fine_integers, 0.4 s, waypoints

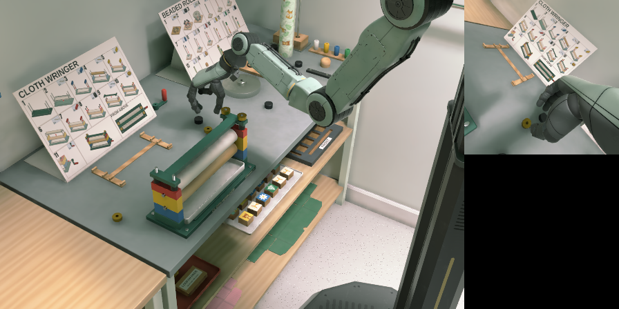R 621 -305 98, -1 1 -100, 100 -3 -1, 40, tips 19 27 149, 31 86 150, 9 86 150, -13 48 80. Base. Camera 206 1189 1119, 17 -77 -62, -98 -22 0
62143,-30520,9826,-22411,-21794,74,4015,1928,2650,14891,3056,8589,15011,855,8561,15024,-1322,4824,7986,0,0,0

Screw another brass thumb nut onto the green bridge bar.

62291,-30752,2049,-21918,-22421,34,4092,1940,2629,14893,3060,8630,15009,853,8513,15020,-1324,4822,7994,-6,0,0
